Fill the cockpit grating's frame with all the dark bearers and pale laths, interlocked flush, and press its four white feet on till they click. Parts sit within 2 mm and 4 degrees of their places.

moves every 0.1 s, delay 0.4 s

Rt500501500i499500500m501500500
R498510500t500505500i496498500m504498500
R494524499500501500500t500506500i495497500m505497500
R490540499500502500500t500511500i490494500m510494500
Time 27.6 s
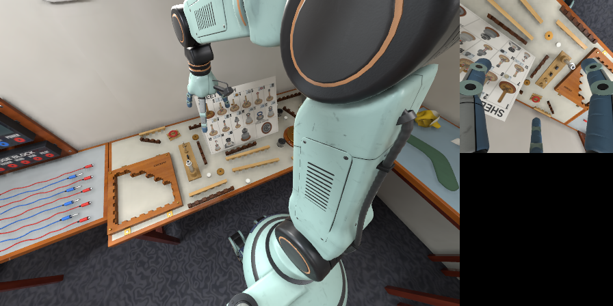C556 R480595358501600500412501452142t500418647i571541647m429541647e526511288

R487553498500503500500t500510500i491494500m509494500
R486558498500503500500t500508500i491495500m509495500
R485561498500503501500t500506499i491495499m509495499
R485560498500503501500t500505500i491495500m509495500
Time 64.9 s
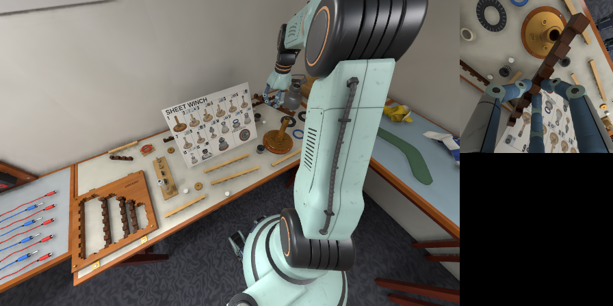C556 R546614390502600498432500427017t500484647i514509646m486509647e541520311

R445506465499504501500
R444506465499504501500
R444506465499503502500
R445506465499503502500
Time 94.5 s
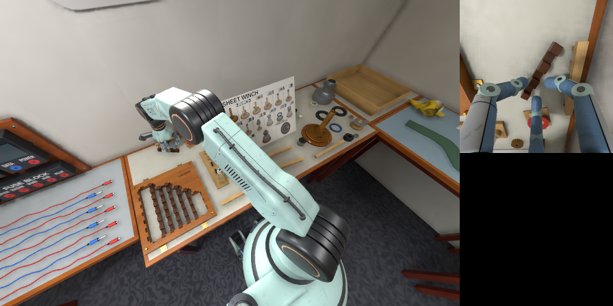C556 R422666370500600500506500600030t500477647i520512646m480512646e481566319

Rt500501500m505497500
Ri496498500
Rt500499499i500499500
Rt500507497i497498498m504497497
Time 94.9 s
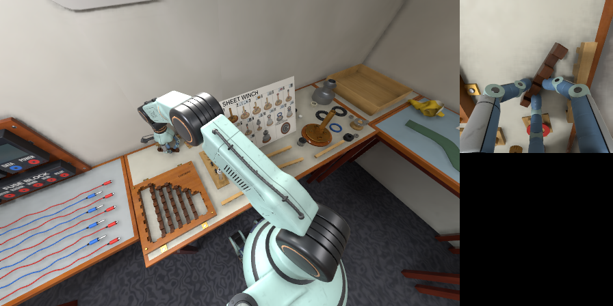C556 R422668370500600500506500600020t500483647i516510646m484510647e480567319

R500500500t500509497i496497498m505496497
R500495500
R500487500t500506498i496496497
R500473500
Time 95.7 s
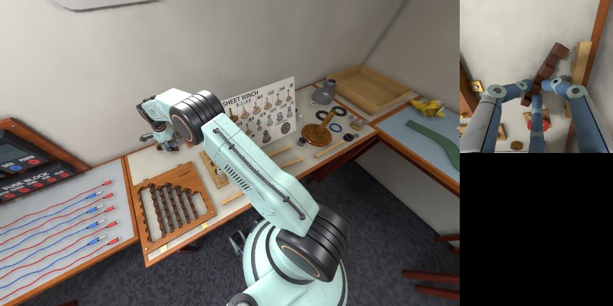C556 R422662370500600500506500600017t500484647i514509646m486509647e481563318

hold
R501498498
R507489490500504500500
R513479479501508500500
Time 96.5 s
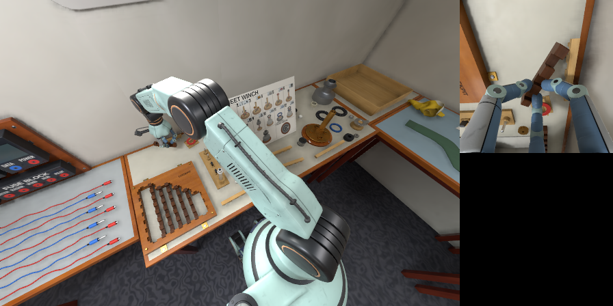C556 R425651365500600501512499599017t500484647i514509646m486510647e485552314

R535499446501522499500
R535501446501521498500
R535502445500521498500
R534504446500521498500
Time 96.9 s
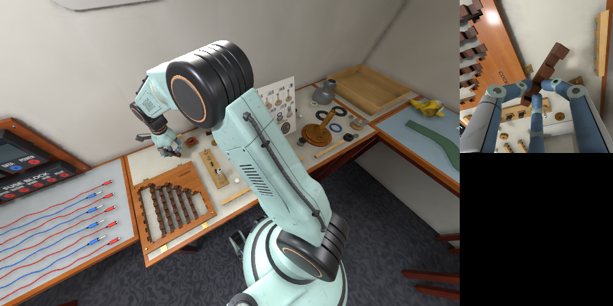C556 R438645344501600502540498592017t500484647i514509646m486509647e495532302

R535507447500521498500
R535511447499521498500
R532519450499520499500
R529526455499519500500
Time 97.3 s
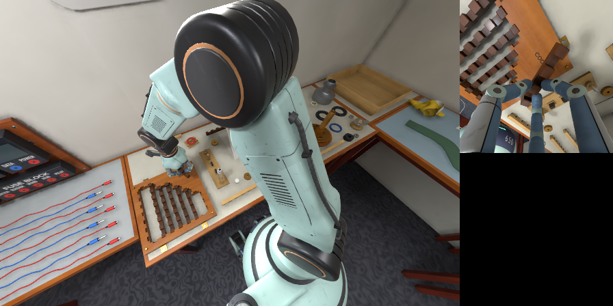C556 R453646320503600504567495574017t500484647i514509646m486509647e504520290

R519526471499512499500
R509521487500506498500
R502512496
hold
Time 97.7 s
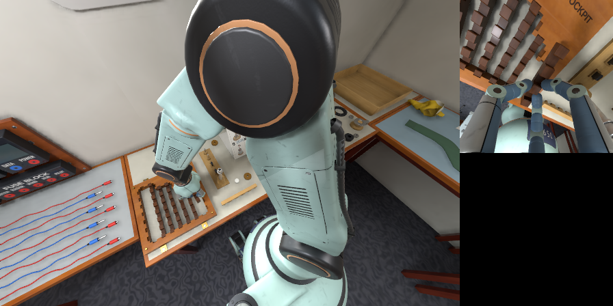C556 R467654298504600503586495551017t500484647i514509646m486509647e506517284

hold
hold
R501502499500499501500
R501505498
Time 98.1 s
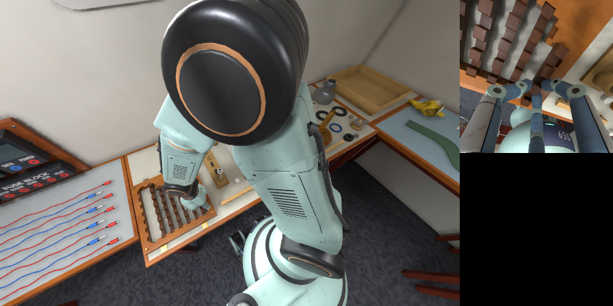C556 R470660295506600502588493547017t500484647i514509646m486509647e502519284

R501506498
R500504499
R500503500i497494498m503494498
R500502500501499500500
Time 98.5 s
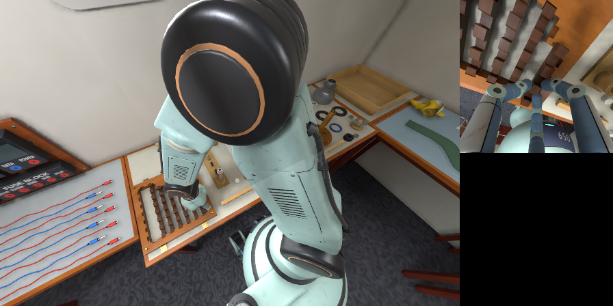C556 R470661294505600502588494547017t500484647i514509646m486509647e501519285

R501502500
R500502500500500500500
R499502501
R499502501
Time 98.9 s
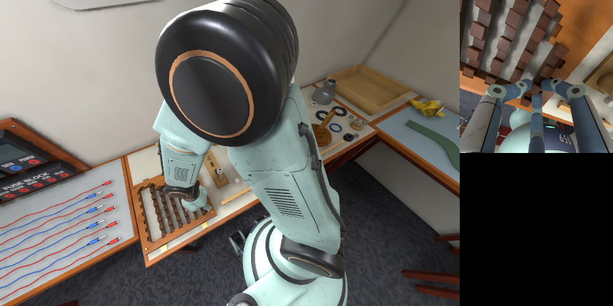C556 R470662294505600503588494548017t500484647i514509646m486509647e500520285

R500503500
R500504499
hold
R500501500
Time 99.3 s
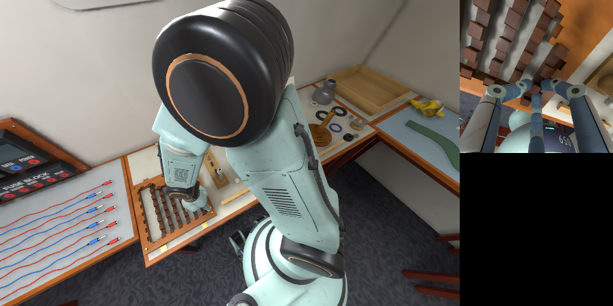C556 R470663294505600503588494548017t500484647i514509646m486509647e499521285

hold
hold
R500501500
R500502500t500505498i498496498m502496498
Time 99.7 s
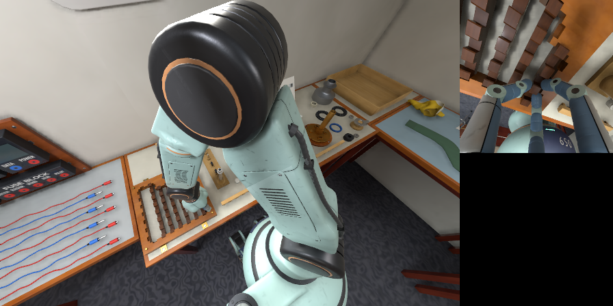C556 R470664294505600503588494548017t500484647i514509646m486509647e498521286

R500502500t500502499i499499499m501499499
Rt500499500i501501500m499501500
Rt500497500i503502500m497502500
Rt500496500i503502500m496502500
Rm497501500
Ri501500500
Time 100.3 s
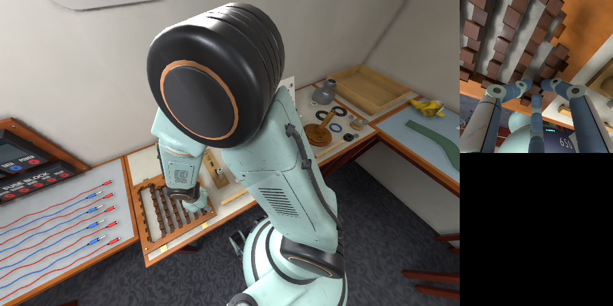C556 R470665294505600503588494548018t500483647i514509646m486509647e498522286

Rt500500499i500499500m500499500
R500499500t500499499i501499500m500500499
R500493500i501500500
R500486501m499500500
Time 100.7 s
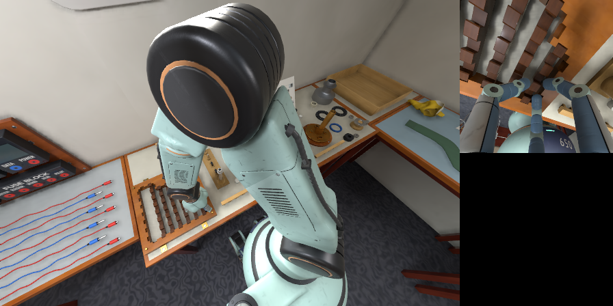C556 R470665294505600503588494548025t500479647i517511646m482511647e498522286

R498479510500497500500
R495474521499492500500i501501500
R492472536498487500500m499501500
R490474548498483501500t500499500i501501500
R490480556498481501500
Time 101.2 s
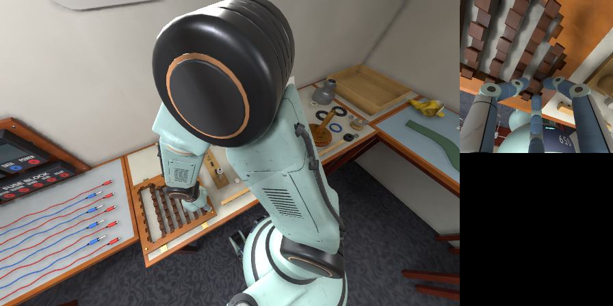C556 R470661295505600503587494548026t500478646i518511646m482511646e503519285

R492488558499479501500t500498500i501500500m499501500
R495495561499478501500t500499500i501500500
R499499563498478501500
R502502563498478501500
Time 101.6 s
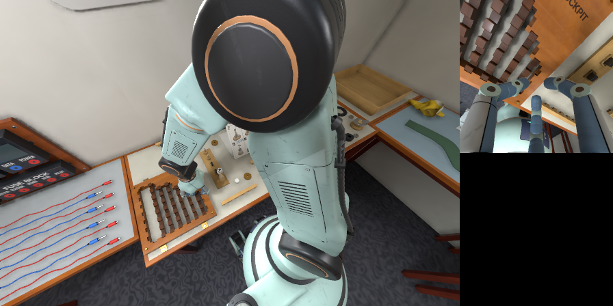C556 R466649312504600501575496566028t500478646i519511646m481511647e509517289

R504504562499477501500
R505506562499477500500
R506506562498478500500
R507507562498478501500
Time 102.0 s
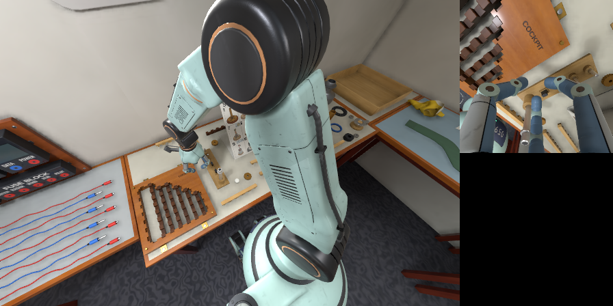C556 R465647338502600498551500586030t500477646i520511646m480512647e508523301

R508507561499477501500
R510507561499477500500
R513507558499478500500
R521507557499477501500
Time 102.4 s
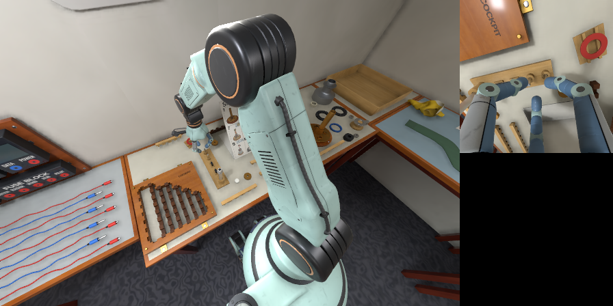C556 R468649365503600495521504598030t500477646i520511646m480512647e506534315

R528506552500478502500
R536508546499479502500
R539512540499480501500
R528516526500487501500
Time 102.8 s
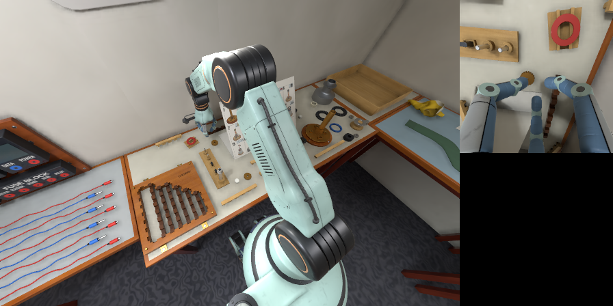C556 R473652391504600493486507599030t500477646i520511646m480512647e508550330

R513516511502494501500
R503509502
R500503500
hold
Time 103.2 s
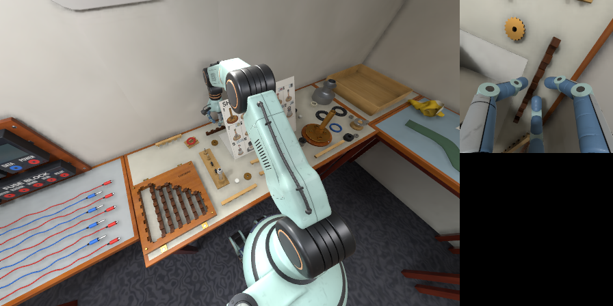C556 R488656410504600492458509590030t500477646i520511646m480512647e514563340

R500500500
R500501499
R499509498500498501500
R498517497500497501500
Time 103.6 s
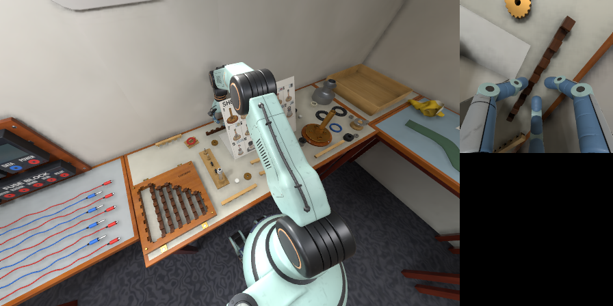C556 R490660411504600494455507589030t500477646i520511646m480512647e515563340

R499518498
R500515499t500505500i496498500m504497500
R500508500
Rt500505500i496498500m504497500
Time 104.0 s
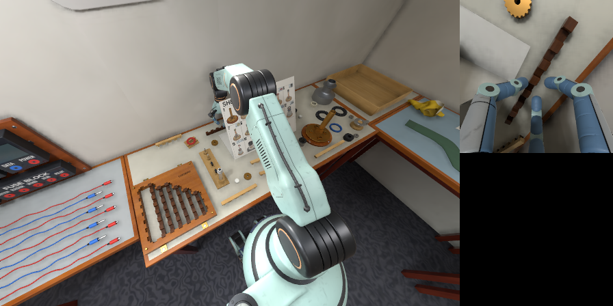C556 R490664411503600494453507588030t500477646i520511646m480512647e514565341

Rt500505500i496498500m505497500
Rt500505500i496498500m505497500
Rt500499500i496497500m505497500
R500501500i495496499m501499499
